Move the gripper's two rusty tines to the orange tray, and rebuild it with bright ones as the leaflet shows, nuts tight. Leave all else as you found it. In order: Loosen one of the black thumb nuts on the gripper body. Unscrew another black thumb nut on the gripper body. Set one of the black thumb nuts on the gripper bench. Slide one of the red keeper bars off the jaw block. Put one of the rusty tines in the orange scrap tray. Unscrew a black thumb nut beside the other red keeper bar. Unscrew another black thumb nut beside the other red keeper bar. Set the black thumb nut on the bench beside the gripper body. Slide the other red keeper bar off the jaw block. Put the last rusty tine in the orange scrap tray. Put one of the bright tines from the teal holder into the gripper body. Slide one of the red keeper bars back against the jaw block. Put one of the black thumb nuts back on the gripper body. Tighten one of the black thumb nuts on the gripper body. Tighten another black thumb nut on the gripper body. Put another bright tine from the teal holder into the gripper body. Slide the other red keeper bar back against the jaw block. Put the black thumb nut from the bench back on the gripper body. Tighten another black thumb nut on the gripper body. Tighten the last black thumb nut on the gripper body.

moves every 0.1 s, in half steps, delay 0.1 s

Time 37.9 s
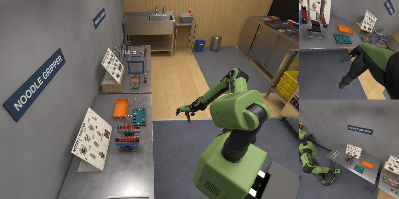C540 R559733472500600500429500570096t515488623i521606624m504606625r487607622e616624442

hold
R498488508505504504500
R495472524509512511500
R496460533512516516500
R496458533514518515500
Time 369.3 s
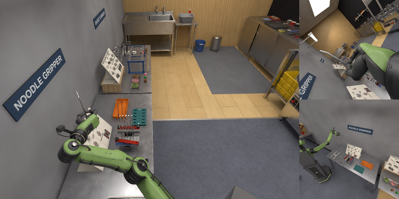C540 R425634395448519584585499553000t518538607i519553608m507545564r489543556e488671346

B441502463
B440502464
B443502467
B452501471
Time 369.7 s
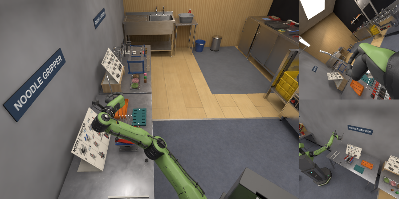C540 R458634434458519589591500542000t518538607i519553608m507545564r489543556e511671374

B465501480
B481500489
R492500486 B498500494
B516500490
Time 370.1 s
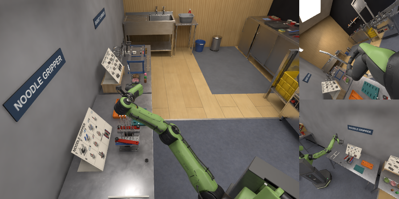C540 R471634448462519590592500539000t518538607i519553608m507545564r489543556e521671384

B533500480
R498498497 B547499470
B556498463
B559498460
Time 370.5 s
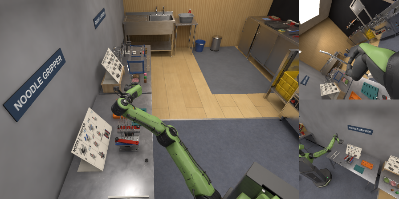C540 R470633446468519593594500533000t518538607i519553608m507545564r489543556e515671379

B556498463
B548499468
R504500502 B536499476
B519500487
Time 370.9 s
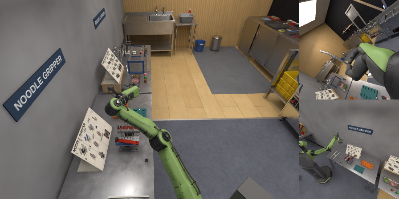C540 R467633444478519596597500522000t518538607i519553608m507545564r489543556e508671374

R505500501
hold
hold
hold
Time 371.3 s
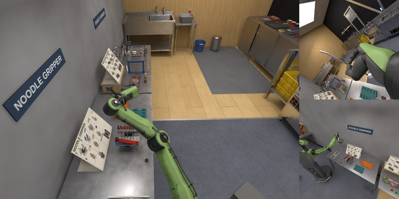C540 R468634445479519596598500522000t518538607i519553608m507545564r489543556e507671374

hold
hold
hold
R496494498504500502500
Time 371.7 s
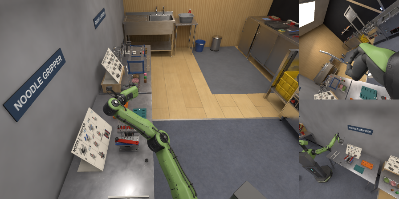C540 R468634444479519596598500522000t518538607i519553608m507545564r489543556e507671374

R489486493509500504500
R479480489515500505500
R473478486520500507500
R460480480526502508500
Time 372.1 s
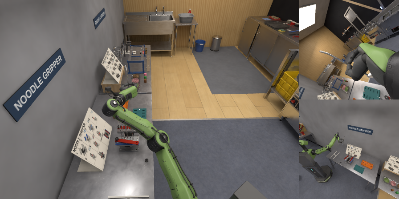C540 R465631443478511597598501522000t518538607i519553608m507545564r489543556e505670372

R449490477530506508500
R450526483524514502500
R461562493515522498500
R479580503506524499500
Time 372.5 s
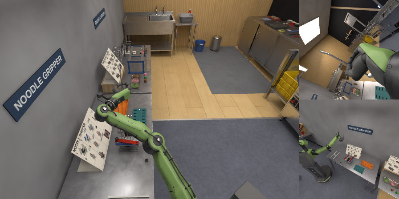C540 R456632440485493599599501515000t518538607i519553608m507545564r489543556e496671368

R493578509500518500500
R505564509493512500500
R510548508490510499500
R510534506490506499500
